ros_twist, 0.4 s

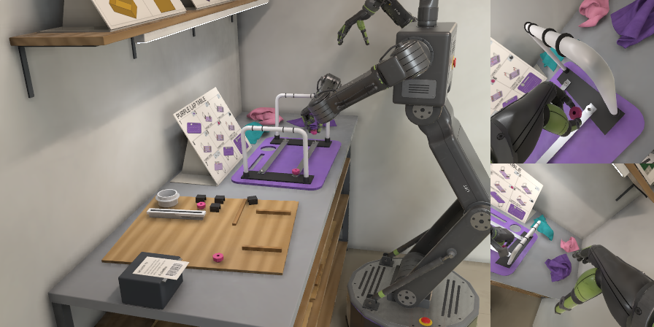R 353 -346 410, -1 0 -100, 100 -1 -1, 96, tips 15 -12 123, 21 106 124, 4 106 125, -13 107 122, -28 104 102. L 448 -98 86, -12 2 -99, -98 15 13, 13, tips 15 -28 125, 15 -66 125, 7 -45 62, -10 -43 56, -22 -42 51. Base. Camera -176 1846 742, 41 -84 -36, -91 -42 -5

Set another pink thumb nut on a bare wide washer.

right_twist: {linear: {x: -0.001, y: 0.000, z: 0.000}, angular: {x: 0.00, y: 0.00, z: 0.00}}
right_gripper: {position: 0.096}
right_thumb: {thumb_x: 0.000, thumb_y: 0.000, thumb_z: 0.000}
right_index: {index_x: 0.000, index_y: 0.000, index_z: 0.000}
right_middle: {middle_x: 0.000, middle_y: 0.000, middle_z: 0.000}
right_ring: {ring_x: 0.000, ring_y: 0.000, ring_z: 0.000}
right_little: {little_x: 0.000, little_y: 0.000, little_z: 0.000}
left_twist: {linear: {x: 0.004, y: -0.049, z: -0.039}, angular: {x: 0.00, y: 0.00, z: -0.01}}
left_gripper: {position: 0.000}
left_thumb: {thumb_x: 0.000, thumb_y: 0.000, thumb_z: 0.000}
left_index: {index_x: 0.000, index_y: 0.000, index_z: 0.000}
left_middle: {middle_x: 0.000, middle_y: 0.000, middle_z: 0.000}
left_ring: {ring_x: 0.000, ring_y: 0.000, ring_z: 0.000}
left_little: {little_x: 0.000, little_y: 0.000, little_z: 0.000}
cmd_vel: {linear: {x: 0.000, y: 0.000}, angular: {z: 0.000}}
